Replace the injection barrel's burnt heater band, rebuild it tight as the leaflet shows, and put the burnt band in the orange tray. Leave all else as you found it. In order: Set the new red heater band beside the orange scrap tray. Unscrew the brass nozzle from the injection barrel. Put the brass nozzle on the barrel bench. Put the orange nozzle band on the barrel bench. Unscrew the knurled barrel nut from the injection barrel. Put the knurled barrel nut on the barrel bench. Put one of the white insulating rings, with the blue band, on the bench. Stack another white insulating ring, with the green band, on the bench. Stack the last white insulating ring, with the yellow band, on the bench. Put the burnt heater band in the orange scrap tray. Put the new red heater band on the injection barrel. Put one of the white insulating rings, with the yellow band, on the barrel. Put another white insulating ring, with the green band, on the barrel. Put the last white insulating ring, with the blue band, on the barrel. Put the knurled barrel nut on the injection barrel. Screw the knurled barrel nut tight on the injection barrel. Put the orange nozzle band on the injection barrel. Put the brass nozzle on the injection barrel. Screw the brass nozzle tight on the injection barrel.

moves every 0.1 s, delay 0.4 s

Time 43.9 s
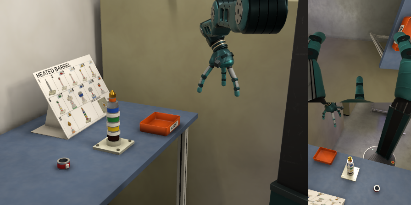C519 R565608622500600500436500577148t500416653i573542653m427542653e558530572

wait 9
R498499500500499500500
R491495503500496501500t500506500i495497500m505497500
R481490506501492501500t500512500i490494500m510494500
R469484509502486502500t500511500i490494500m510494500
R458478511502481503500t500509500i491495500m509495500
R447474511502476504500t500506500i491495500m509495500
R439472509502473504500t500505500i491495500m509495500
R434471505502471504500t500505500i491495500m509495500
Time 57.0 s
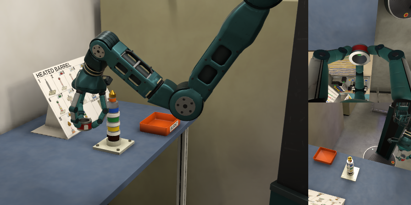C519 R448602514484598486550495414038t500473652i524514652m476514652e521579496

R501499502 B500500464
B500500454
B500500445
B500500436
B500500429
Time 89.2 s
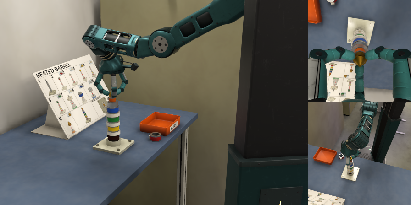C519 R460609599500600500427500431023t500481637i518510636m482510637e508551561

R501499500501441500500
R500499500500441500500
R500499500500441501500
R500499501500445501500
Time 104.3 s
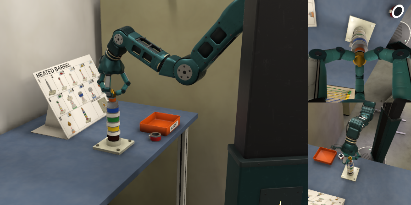C519 R460609598500600500577500436021t500481636i516510635m484509635e529573558

R500499501500503500500t500499500i501500500m499500500
R501500501500505500500t500498500i501501500m499501500
R501500500500518500500t500497499i502501499m498501499
R501501499499538500500
R500500499499552500500
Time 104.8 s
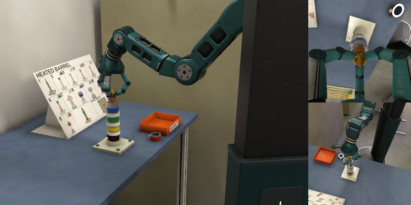C519 R460609598500600500576500435023t500480636i517510636m483510636e528573558

R499500500500558500500t500499500m499501500
R499500500501559499500t500499501i501501501
R499500500500559499500m499501501
R499500500500559500500
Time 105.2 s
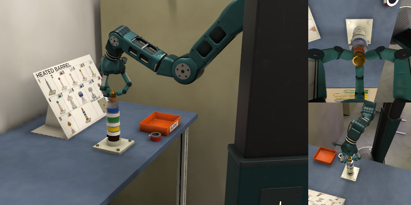C519 R461609598500600499548499412028t500478635i519511635m481511635e527572556

R499499501500559500500
R501499501501546499500
R501498501500524499500
hold
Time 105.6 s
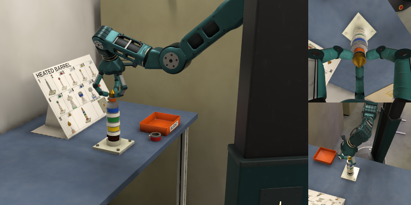C519 R460609598500600499467499405030t500476636i520511636m480511636e517563557

R500500500500501500500
hold
R500500500
R500500500500499500500t500505500i496498500m504498500
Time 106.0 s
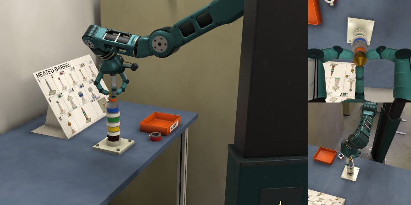C519 R460609599500600500424500435030t500476636i520512636m480512636e508551561

R500500500500498500500
R500500500500496500500t500505500i496498500m504498500
R500500500500494500500t500500499i499499499m501499499
R500500499500482500500t500503497i494497496m506497496
R499500499499463500500t500506496i490494493m510494493
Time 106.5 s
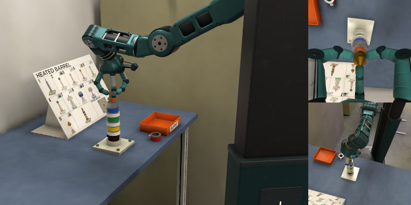C519 R460609599500600500424500435028t500478636i519511636m480511636e508551561

R500500499499448500500t500508495i489493492m511494492
R501499499500442501500t500507496m510494493
R501499500501441501500
R501499500501440500500
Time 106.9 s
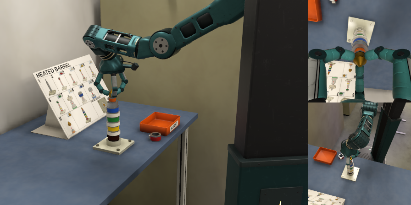C519 R460609599500600500433500426023t500480636i517510636m483510636e509553560

R501499500500440500500
R501499500500441501500
R501499500500454501500
R501499501500476501500
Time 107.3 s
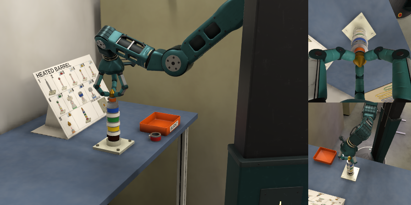C519 R460609598500600499503499400021t500481635i516509636m484509635e520567556

hold
hold
hold
R500499500t500503498i495497497m505497497
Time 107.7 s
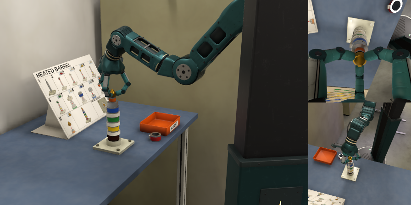C519 R460609598501600500573500431021t500481635i516509636m484509635e528573557

R500499500500502500500t500500501i499500500m501500500
R500499500500505500500t500499500i501500500m499500500
R501500500500510500500t500498500i501501500m499501500
R501500499499527500500t500498499i502501499m498501499
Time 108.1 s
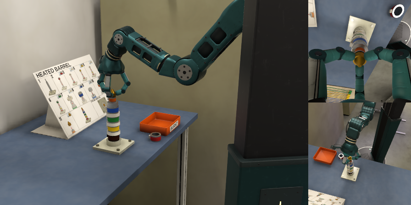C519 R460609598500600500577500436021t500481635i516509636m484509635e529573558

R500500499499546500500t500498499
R500500500500556500500t500498500
R499500500501559499500i501501500m499501500
R499500500500559499500i501501501m499501501
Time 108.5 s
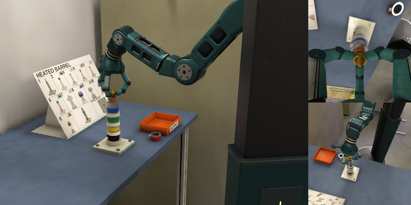C519 R460609598500600500572500431024t500479636i518510636m482510636e528573557

R499500500500559499500
R500500500500559500500m499501501
R500499500501555500500
R501499501501536499500t500500501
